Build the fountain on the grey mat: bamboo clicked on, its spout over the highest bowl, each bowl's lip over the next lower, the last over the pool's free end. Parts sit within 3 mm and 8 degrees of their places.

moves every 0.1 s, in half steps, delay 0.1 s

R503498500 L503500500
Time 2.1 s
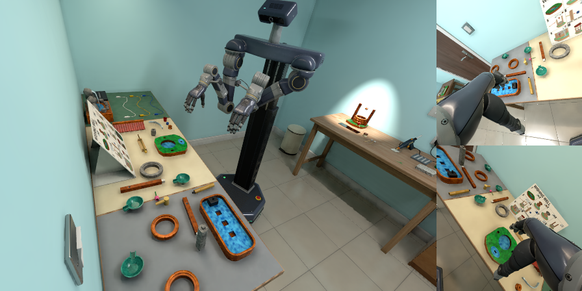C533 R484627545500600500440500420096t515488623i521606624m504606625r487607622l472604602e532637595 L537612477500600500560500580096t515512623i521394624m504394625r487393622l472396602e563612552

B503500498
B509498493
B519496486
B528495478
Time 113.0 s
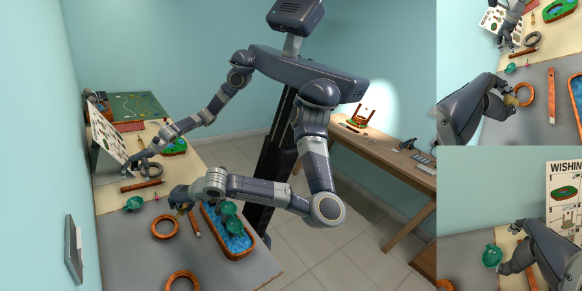C533 R430665424501584446400501500082t515498624i524595625m506595625r490540566l479539559e496625518 L489648375500600500590500456016t515470624i524440626m506438625r490457556l478458551e590601348

R508518465538500501500 L542462427500464500500
R508518465538498501500 L542462427499464497500
R505516466538498502500 L541462429501464498500
R507518467536500501500 L540462431500464500500
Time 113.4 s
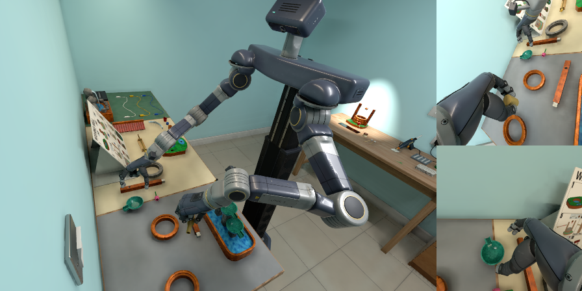C533 R431670417501596472400500500082t515498624i524595625m506595625r490540566l479539559e484619504 L498640359500600500598500483016t515470624i524440626m506438625r490457556l478458551e602598349

R506516472534500500500 L536466438498466499500e536482501
R505514475530500500500 L531470448498472499500e526480498
R503510481521500500500 L523478462500480500500
R503506490513500501500 L515484476500486500500
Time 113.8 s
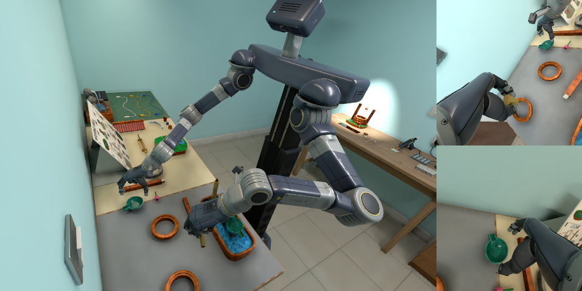C533 R432674411500600496400500500082t515498624i524595625m506595625r490540566l479539559e480612489 L505634345500600500600500506016t515470624i524440626m506438625r490457556l478458551e609596349

R502502496 L508490490
hold
hold
hold
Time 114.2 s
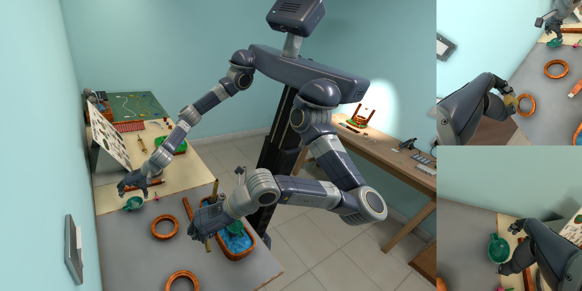C533 R433674410500600500400500500082t515498624i524595625m506595625r490540566l479539559e480611487 L507632343500600500599500510016t515470624i524440626m506438625r490457556l478458551e609595349

hold
L500500504
hold
hold
L500498504
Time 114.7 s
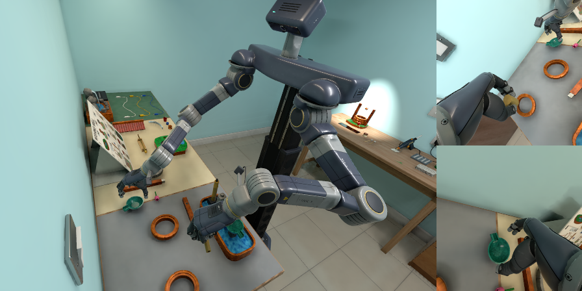C533 R433674410500600500400500500082t515498624i524595625m506595625r490540566l479539559e480611487 L507632343500600500599500510016t515470624i524440626m506438625r490457556l478458551e609595349

hold
Li498508497
R500508504
R501526507
R502538505
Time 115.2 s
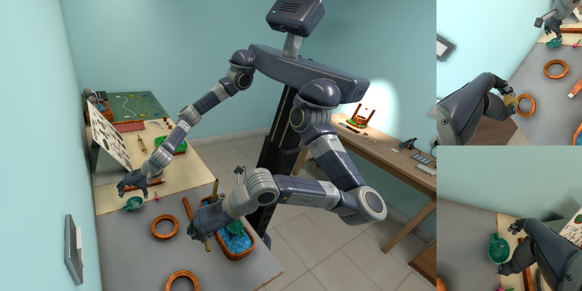C533 R432676410500600500400500500082t515498624i524595625m506595625r490540566l479539559e480612487 L506632343500600500599500510016t514470624i524440626m506438625r490457556l478458551e609595349

R502542505501500498500
R501538503
R501532503e502498488
R501522503
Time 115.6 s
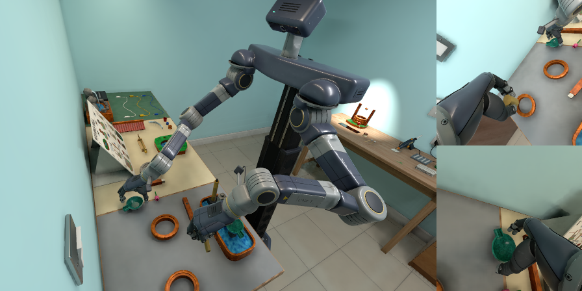C533 R432685411501600500400501500082t515498624i524595625m506595625r490540566l479539559e482613484 L506632343500600500599500510016t514470624i524440626m506438625r490457556l478458551e609595349

R501508503
hold
hold
Rt500505500i500493500m500495500
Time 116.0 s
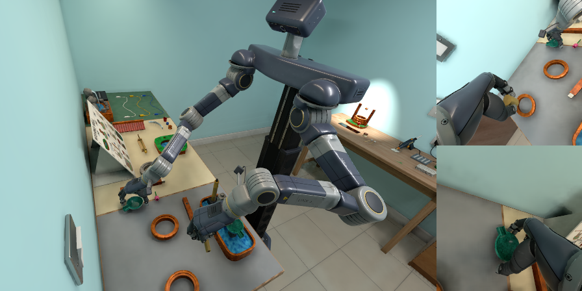C533 R433687411501600500400501500082t515498624i524595625m506595625r490540566l479539559e482613484 L506632343500600500599500510016t514470624i524440626m506438625r490457556l478458551e609595349

hold
Rt500505500i500494500m500495500
Rt500505500i500494500m500495500
Rt500505500i500494500m500495500
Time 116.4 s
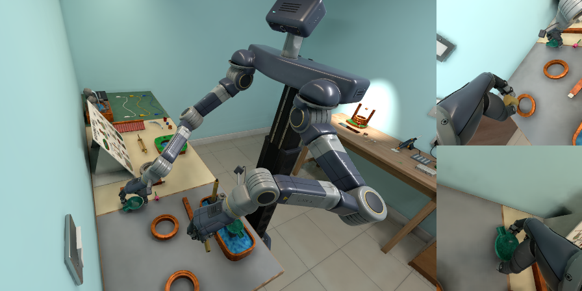C533 R433687411501600500400501500069t515504624i524587625m506589625r490540566l479539559e482613484 L506632343500600500599500510016t514470624i524440626m506438625r490457556l478458551e609595349

Rt500505500i500494500m500495500
Rt500500501i500499500m500495500
Rt500499500m500495500
Rm500499500
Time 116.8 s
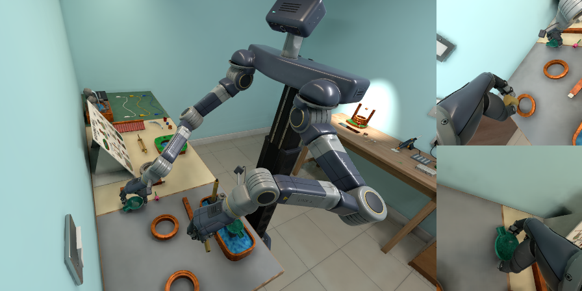C533 R432687411501600500400501500064t515505625i524584625m506583625r490540566l479539559e482613484 L506632343500600500599500510016t514470624i524440626m506438625r490457556l478458551e609595349

Rt500506500i500497500r500500499
Rt501510500i500496500m500499500r500500497l501501498
Rt500508500m500498500
Rt500507500i499495500m500496499r500500497l501500497
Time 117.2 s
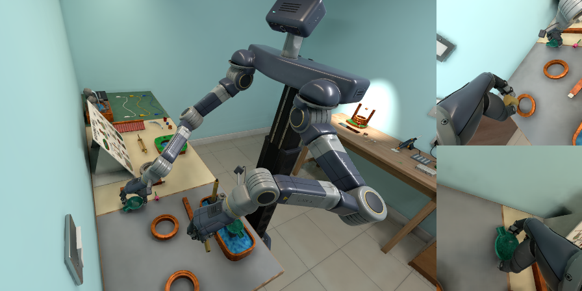C533 R433687411501600500400501500061t515508624i524584625m506584625r490540564l479540558e482613484 L506632343500600500599500510016t514470624i524440626m506438625r490457556l478458551e609595349

Rm500495499r500500497l500500498
Rr500500497l500500498
Rm500496500r500500497l500500498
hold
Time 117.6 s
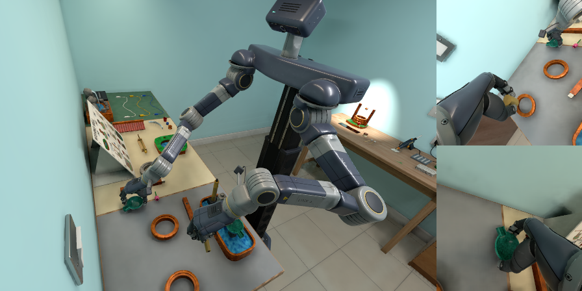C533 R432687411501600500400501500061t515507624i524583625m506583625r490540560l479540555e482613484 L506632343500600500599500510016t514470624i524440626m506438625r490457556l478458551e609595349

R501490503r500501498l500501498
R501474503
R501454503
R501440503r499501499l500501499
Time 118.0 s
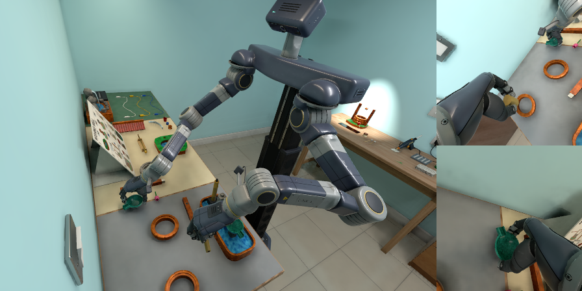C533 R433682411500600500400500500061t515507624i524583625m506583625r491541558l479541553e481613486 L506632343500600500599500510016t514470624i524440626m506438625r490457556l478458551e609595349

R501436503
R501440503
R501450503e485484506
R502464501
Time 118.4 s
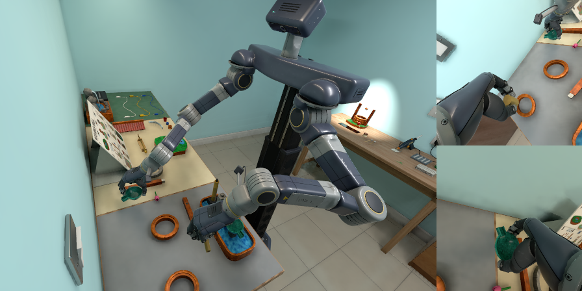C533 R433669411500600500400500500061t515507624i524583625m506583625r490542558l478541552e478610488 L506632343500600500599500510016t514470624i524440626m506438625r490457556l478458551e609595349

R501478503
hold
hold
hold
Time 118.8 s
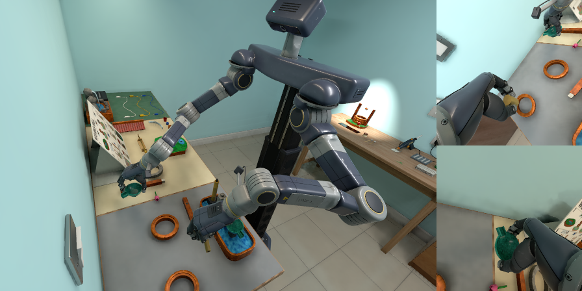C533 R432667411501600500400501500061t515507624i524583625m506583625r490542558l478541552e477609488 L506632343500600500599500510016t514470624i524440626m506438625r490457556l478458551e609595349

B497499500
B489498500
B478496500
B466493501
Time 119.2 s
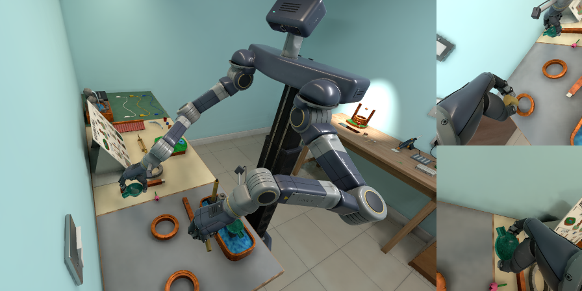C533 R435667413501600501400501500061t515507624i524583625m506583625r490542558l478541552e481610492 L509633346500600501599499510016t514470624i524440626m506438625r490457556l478458551e613595353

B455491501
B447489501
B441488501
B438488501
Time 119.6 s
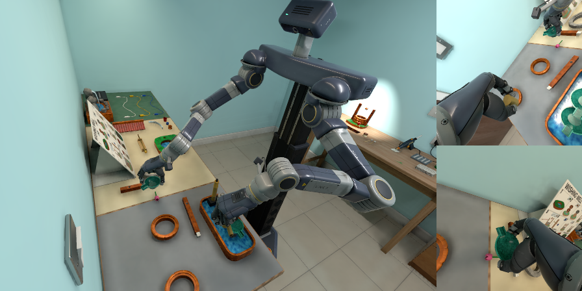C533 R454667428501600500400501499061t515507624i524583625m506583625r490542558l478541552e498610506 L528632361500600500599500511016t514470624i524440626m506438625r490457556l478458551e631595368

B437488501
B439488501
B442488501
B448489501
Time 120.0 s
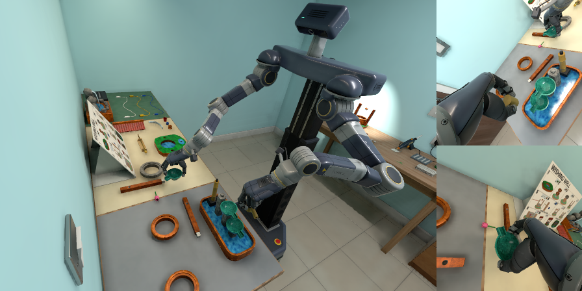C533 R475667446501600500400501499061t515507624i524583625m506583625r490542558l478541552e519609523 L549632379500600500599500511016t514470624i524440626m506438625r490457556l478458551e651595385

B456491501
B466493500
B477495500
B489498500
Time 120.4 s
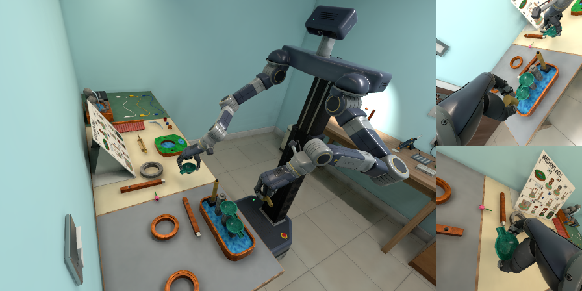C533 R487666456500600500400500499061t515507624i524583625m506583625r490542558l478541552e531609533 L561632389500600500599500511016t514470624i524440626m506438625r490457556l478458551e663595395

hold
hold
hold
hold
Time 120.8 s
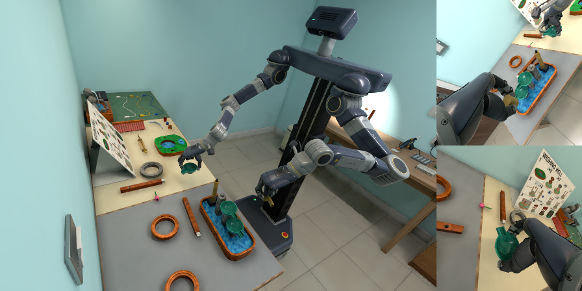C533 R487667456501600501400501499061t515507624i524583625m506583625r490542558l478541552e531609534 L561633389500600500599500511016t514470624i524440626m506438625r490457556l478458551e664595396

hold
hold
hold
hold
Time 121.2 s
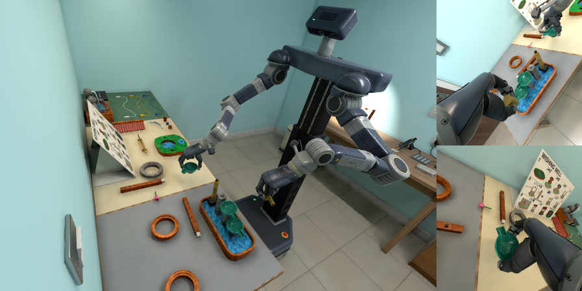C533 R487667456501600500400501499061t515507624i524583625m506583625r490542558l478541552e532609534 L562632389500600500599500511016t514470624i524440626m506438625r490457556l478458551e664595396

hold
R501476503
R503448504
R503422502500498500500
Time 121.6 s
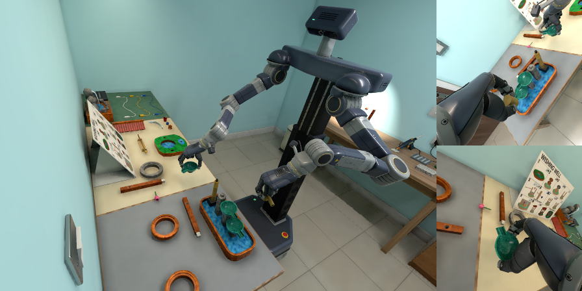C533 R487662456500600500400500499061t515507624i524583625m506583625r490542558l478541552e531608534 L561632389500600500599500511016t514470624i524440626m506438625r490457556l478458551e664595396

R506406497500496500500
R513400484500488500500e474464493
R524404474500480500500e475460488
R532424463500472500500
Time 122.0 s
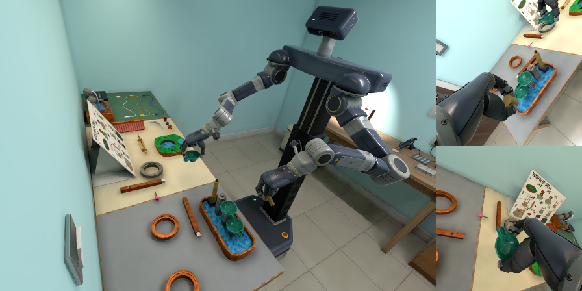C533 R490641453500600500400500490061t515507624i524583625m506583625r490542558l478541552e526602533 L561632389500600500599500511016t514470624i524440626m506438625r490457556l478458551e664595396

R539450455500464500500
R541474452500462500500
R542488450498462499500
R541498452498462499500
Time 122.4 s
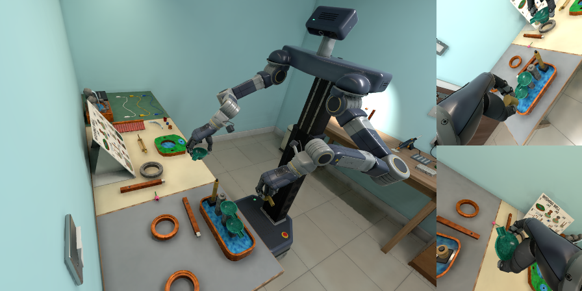C533 R499634442500600500407500463061t515507624i524583625m506583625r490542558l478541552e525599529 L562632389500600500599500511016t514470624i524440626m506438625r490457556l478458551e664595396

R541500452500462500500e501490482
R542498453500464500500e500488479
R543496451498464499500e503490479
R542498450498462499500e506492478
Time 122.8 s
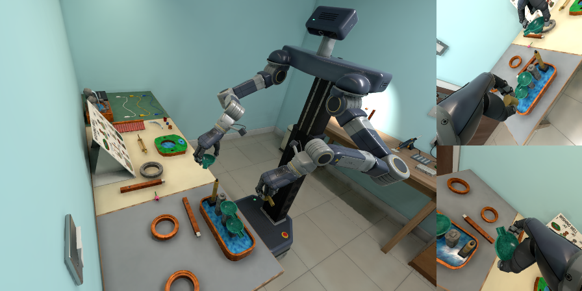C533 R508634430501600500421501439061t515507624i524583625m506583625r490542558l478541552e526597525 L562632389500600500599500511016t514470624i524440626m506438625r490457556l478458551e664595396

R541498452497462501500e506492476
R540498453497464501500e507492474
R541498452498462499500e508490470
R541498452498462499500e509488468
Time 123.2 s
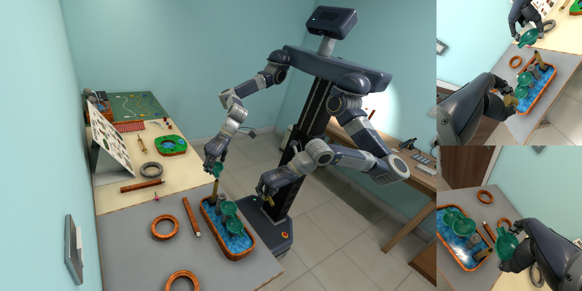C533 R516634419501600500442500419061t515507624i524583625m506583625r490542558l478541552e527595519 L562632389500600500599500511016t514470624i524440626m506438625r490457556l478458551e664595396

R540502453497464501500
R536518460499470502500
R529536468500474500500
R520550481498482499500
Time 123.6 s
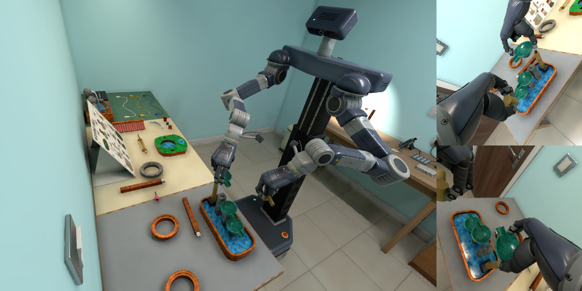C533 R524639409500600500463500407061t515507624i524583625m506583625r490542558l478541552e531594513 L562632389500600500599500511016t514470624i524440626m506438625r490457556l478458551e664595396

R509556491498492499500
R504550500
R503536504
R500518504
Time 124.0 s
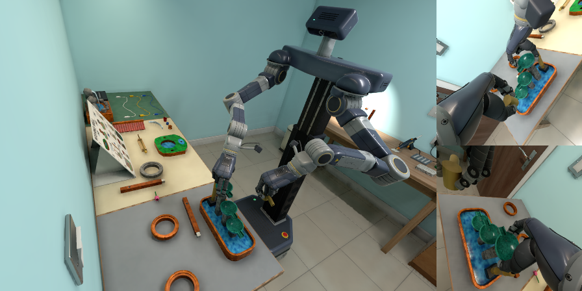C533 R525649408501600500466500406061t515507624i524583625m506583625r490542558l478541552e534598512 L561632389500600500599500511016t514470624i524440626m506438625r490457556l478458551e664595396

R500504504
R501498503
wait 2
R503502504499498502500
R503506504
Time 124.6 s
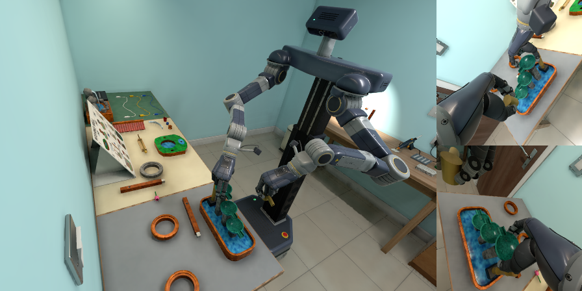C533 R525650408501600500466500406061t515507624i524583625m506583625r490542558l478541552e534599512 L562632389500600500599500511016t514470624i524440626m506438625r490457556l478458551e664595396

R501506503
R501506503
R503506504
R503506504
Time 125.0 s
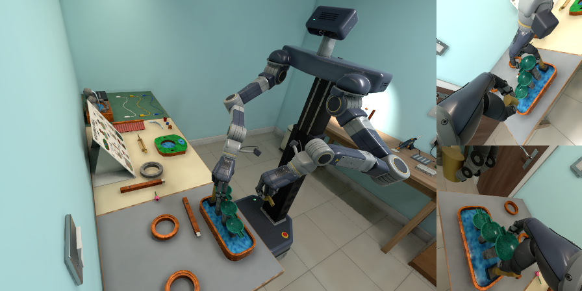C533 R525652408500600500467500406061t515507624i524583625m506583625r490542558l478541552e534600512 L562632389500600500599500511016t514470624i524440626m506438625r490457556l478458551e664595396

R501506503
R501508503
hold
hold
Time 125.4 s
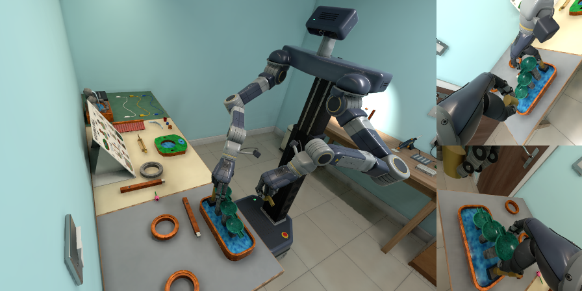C533 R525654408500600500467500406061t515507624i524583625m506583625r490542558l478541552e535600512 L562632389500600500599500511016t514470624i524440626m506438625r490457556l478458551e664595396

hold
Rt500504500i500498500m500498499
Rt499500500i500499500m500499500
Rt500499500i500502500m500502500
Rt500497500i500503500m500503500
Rt500497500i500504500m500504500
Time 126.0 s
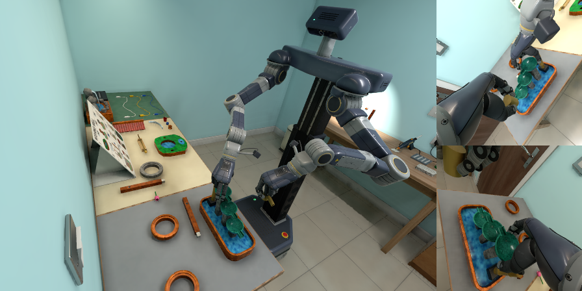C533 R525654408500600500467500406065t514505624i524585625m506585625r490542558l478541552e535600512 L562632389500600500599500511016t514470624i524440626m506438625r490457556l478458551e664595396

Rt500493500i500509500m500509500r500500502l500500502
R501500503t501495500i500508500m500508500r500499504l500499504
hold
Rr500500504l501498503
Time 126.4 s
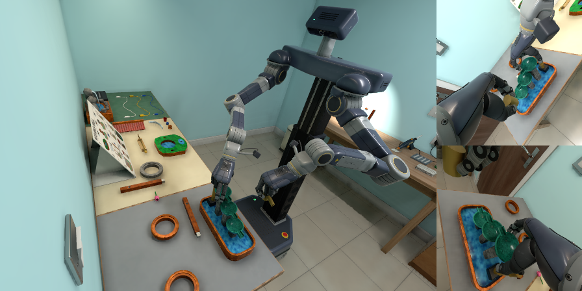C533 R525654408500600500467500406079t515499624i524594625m506594625r490541561l478540556e535600512 L562632389500600500599500511016t514470624i524440626m506438625r490457556l478458551e664595396

Rl501499503
Rr500500502l501499503
Rr500500502l500500502
hold
Rr500499501
Rr500499501
